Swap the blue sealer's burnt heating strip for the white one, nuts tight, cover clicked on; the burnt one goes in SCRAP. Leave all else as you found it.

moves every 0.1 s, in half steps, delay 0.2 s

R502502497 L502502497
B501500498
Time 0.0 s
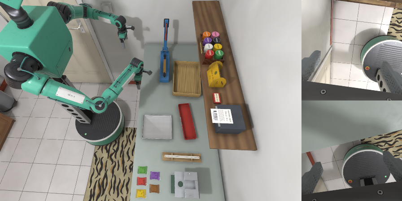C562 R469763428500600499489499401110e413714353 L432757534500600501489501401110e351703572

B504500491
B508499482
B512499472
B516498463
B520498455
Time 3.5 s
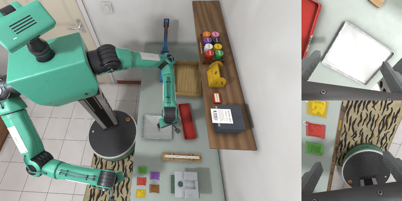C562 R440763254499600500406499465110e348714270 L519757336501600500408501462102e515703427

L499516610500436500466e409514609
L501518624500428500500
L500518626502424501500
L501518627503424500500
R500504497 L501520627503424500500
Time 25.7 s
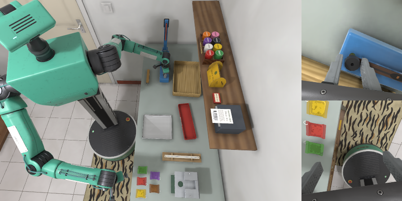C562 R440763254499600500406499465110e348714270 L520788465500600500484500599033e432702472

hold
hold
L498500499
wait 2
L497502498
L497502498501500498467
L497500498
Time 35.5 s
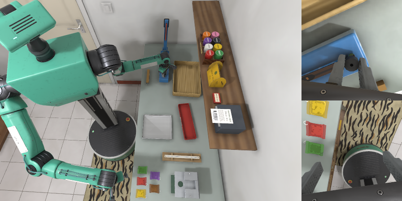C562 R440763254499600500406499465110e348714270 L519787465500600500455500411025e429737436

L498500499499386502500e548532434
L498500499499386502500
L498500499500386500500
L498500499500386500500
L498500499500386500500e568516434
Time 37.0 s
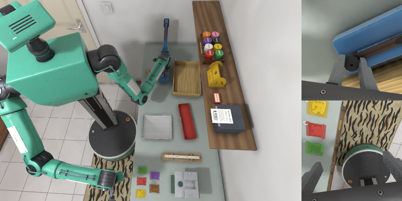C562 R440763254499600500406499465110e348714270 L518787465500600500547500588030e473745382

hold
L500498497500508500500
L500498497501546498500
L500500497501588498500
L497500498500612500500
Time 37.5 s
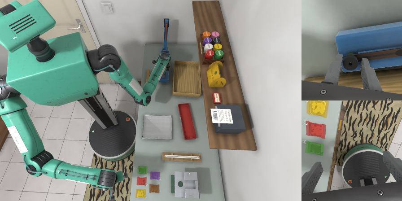C562 R440763254499600500406499465110e348714270 L519787465500600500549500587034e473745382

L497500498500614500500
L500502497500614500500
L500502497498614499500
L498500496498614499500
L498500496500614497500
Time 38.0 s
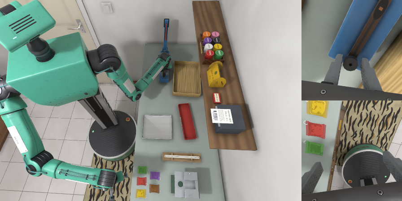C562 R440763254499600500406499465110e348714270 L519787465499600500600501503034e454749398

L500500497501614498500
L498500499501612498500
L500500497498614499500
L498502496498614499500
L500500497501612498500
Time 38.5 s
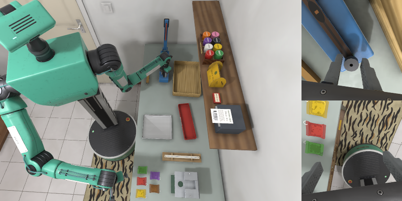C562 R440763254499600500406499465110e348714270 L519787465500600500552500415034e438746417

L498500499501612498500
L497500498498612499500
L497500498498614499500e487458576
L500500497501614498500
L501500496501614498500
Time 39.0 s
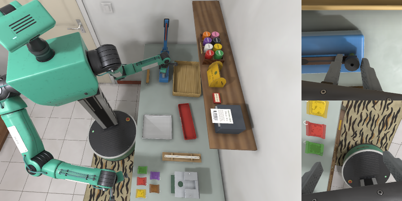C562 R440763254499600500406499465110e348714270 L519787465500600500453500412034e428737437

L500500497500614500500e501450568
L498500499498612499500
L498500496498614499500e508450559
L497498498501614498500
L498500496501614498500
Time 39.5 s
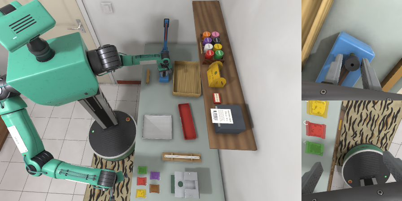C562 R440763254499600500406499465110e348714270 L519787465500600500400500496034e426724454

L500500497498612499500e520448550
L500500497498614499500
L498500499500614497500
L498498499501612498500e527448541
L497500498500606500500
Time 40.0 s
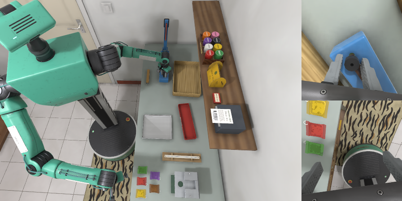C562 R440763254499600500406499465110e348714270 L519787465500600500446500584034e428709468

L498500496500568500500
L500500497500526500500
hold
hold
L496500499
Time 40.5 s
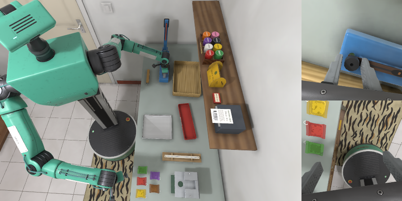C562 R440763254499600500406499465110e348714270 L519787465499600500494500600034e431702473

L494500498500498500467
hold
hold
hold
L498500499501492498500
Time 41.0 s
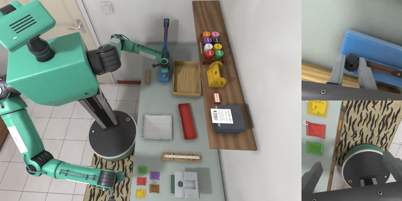C562 R440763254499600500406499465110e348714270 L519787465500600500493500600023e430702473

L498500499500454500500e499528482
L498500499500412500500
L498500499500390500500e495556461
L500500500500386500500
L500500500500386500500e500558454
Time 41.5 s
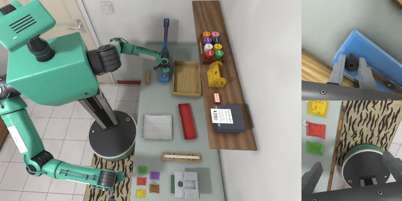C562 R440763254499600500406499465110e348714270 L519787465500600500444500583023e427709467

L500500500500386500500
L499500502499384502500e507556448
L499500502499384502500
L499500502502384501500
L497500500502386501500e519552442
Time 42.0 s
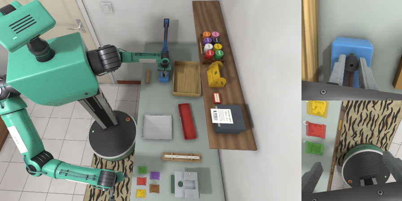C562 R440763254499600500406499465110e348714270 L519787465500600499400500494023e425724454

L496500502500386503500
L496500502499384502500
L496500502499384502500e533546437
L497500500499386502500
L497500500499386502500
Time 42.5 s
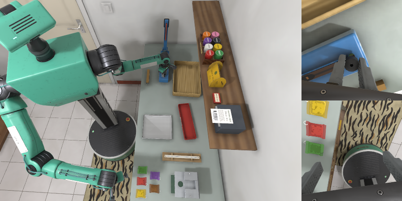C562 R440763254499600500406499465110e348714270 L519787465501600500455500411023e428737437

L497500500499386502500e548534434
L497500500499386502500
L498500499499386502500
L498500499499388502500
L498500499499386502500
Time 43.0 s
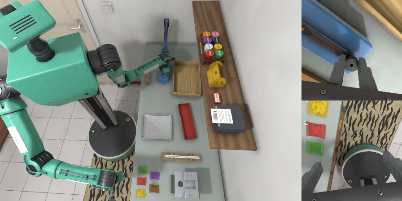C562 R440763254499600500406499465110e348714270 L519787465500600500555500417023e437746418

L498500499500386500500e574512433
L500498497500386500500
L500498497500386500500
L501498498498386499500
L501498498498386499500
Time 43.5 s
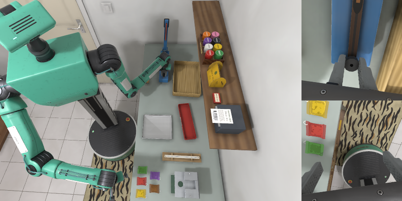C562 R440763254499600500406499465110e348714270 L518787465500600500600500505023e453750398

L501498498500388500500
L503498500500386500500
L503498500500394500510
L503498500500432500500
L503500500498476499500
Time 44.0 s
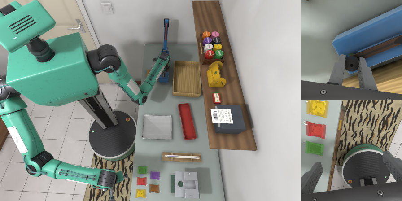C562 R440763254500600500406499465110e348714270 L518787465500600500547500588029e472745382

L501500498
L500498497501508498500
L500498497503546500500
L500500497502586501500
L500502497500606500500e433520567
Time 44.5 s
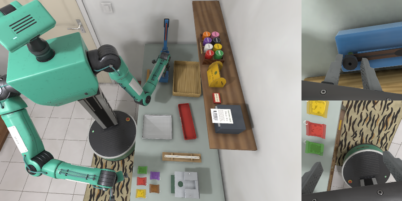C562 R440763254499600500406499465110e348714270 L519787465500600500549500587033e473745382

L497502498498608499500
L497502498498610499500
L498500496501610498500
L498500496501610498500
L500500497498608499500
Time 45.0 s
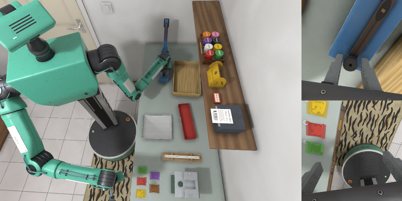C562 R440763254499600500406499465110e348714270 L519787465500600500600500507033e453750398

L500500497498608499500
L497500498500610500500
L498500496501608498500
L500500497500608497500
L500500497498610499500
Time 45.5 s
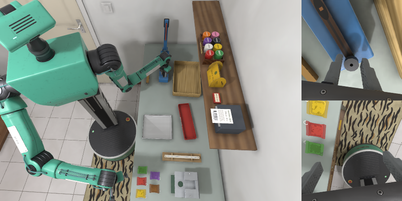C562 R440763254499600500406499465110e348714270 L518787465499600500560501420033e438747416

L498500499500610500500e478466579
L497502498501610498500
L500500497500610497500
L500500497498610499500e490458573
L500500497500608500500
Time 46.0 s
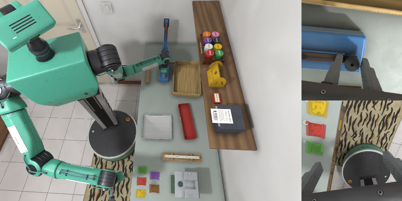C562 R440763254499600500406499465110e348714270 L518787465500600500465500406033e428738436

L498500496501608498500
L498500496500610497500e500452563
L498500499498610499500
L498500499500608500500
L500498497501610498500e513448555
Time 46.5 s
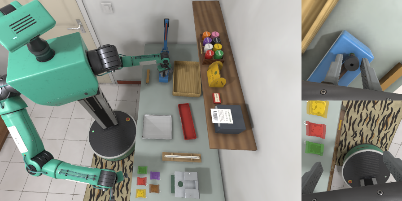C562 R440763254499600500406499465110e348714270 L518787465500600500402500479033e425726452

L498500496500608497500
L498500496500610497500e518450546
L498500499500610500500
L500500497500610500500e526450542
L500500497500600497500
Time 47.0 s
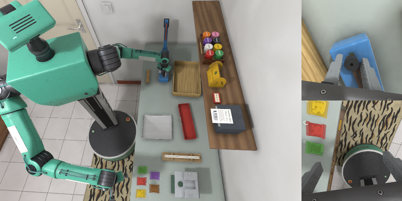C562 R440763254499600500406499465110e348714270 L518787465500600500430500572033e427711466

L498500496498564499500
L498498499500526500500
hold
hold
L498500496
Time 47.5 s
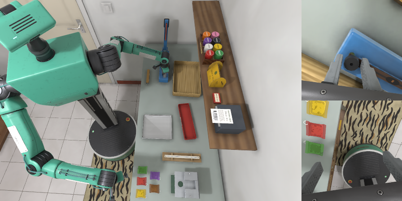C562 R440763254499600500406499465110e348714270 L519787465500600500472500596033e429704471

L495502496500498500467
hold
hold
hold
L497500498500494500500
L497500498500456500500
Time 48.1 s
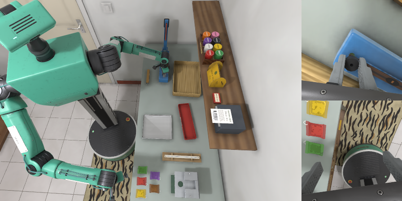C562 R440763254499600500406499465110e348714270 L518787465500600500472500596023e428705471

L497500498500416500500e497546468
L498500499502396501500
L498500499502392501500
L498500499500392500500e504554455
L498500499499392502500
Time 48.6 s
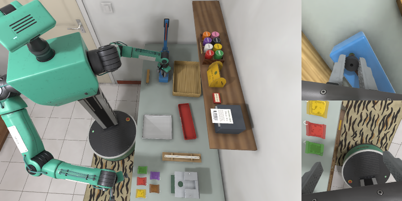C562 R440763254499600500406499465110e348714270 L518787465500600500417500555023e425714463

L498500499499392502500e510552450
L497500500499390502500
L497500500500392503500e518550446
L497500500500392503500
L497500500499392502500
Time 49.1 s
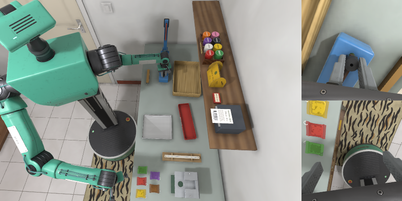C562 R440763254499600500406499465110e348714270 L518787465500600500408500460023e425728449

L497500500499392502500e529544442
L497500500499392502500
L498500499499392502500
L498500499499390502500e545534438
L498500499499392502500
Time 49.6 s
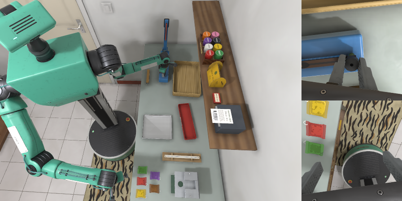C562 R440763254499600500406499465110e348714270 L518787465500600500483500401023e429740432

L498500499499392502500
L498500499499392502500
L498498499499392502500e561522436
L498498499500394500500
L498498499500392500500
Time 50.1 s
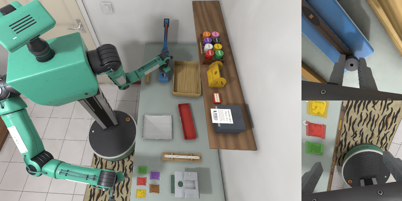C562 R440763254499600500406499465110e348714270 L518787465500600500573500432023e440748414

L500498497500392500500
L501498498500392500500
L501498498498392499500
L501498498498392499500
L501498498500392500500
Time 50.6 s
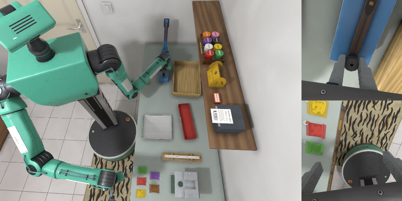C562 R440763254500600500406499465110e348714270 L518787465500600500597500524023e455750395

L501498498500392500500
L500496500500400500500
L500494500502438501500
L501492498502476501500
L501494498
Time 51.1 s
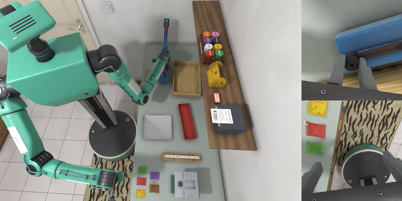C562 R440763254499600500406499465110e348714270 L518787465500600499544501590023e472745383

hold
hold
hold
L490484493501508498500
L474472485501520498500
L440478467501550498500
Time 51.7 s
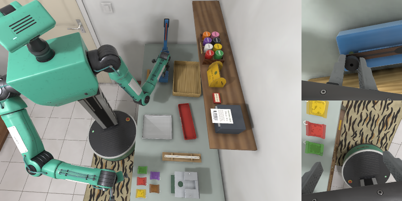C562 R440763254499600500406499465110e348714270 L518786465500600499543501590023e472746382

L411496452500578500500
L404520447500588500500
L418544455500588500500
L447570470499594502500
L472586484499596502500
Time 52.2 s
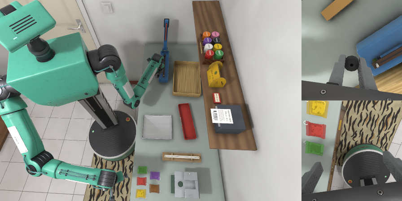C562 R440763254499600500406499465110e348714270 L500784455500600501585500552023e444751378

L487590490498582499500
L494578495500560497500
L496556495501532498500
L498532496501512498500
L501516496500502500500
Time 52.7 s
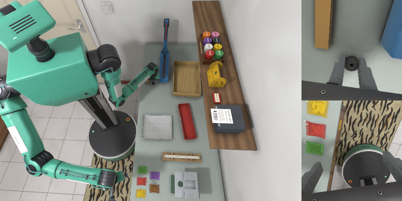C562 R440763254499600500406499465110e349714270 L494805453500600500599500485023e427751386

hold
hold
hold
L498504499500498500515
hold
hold
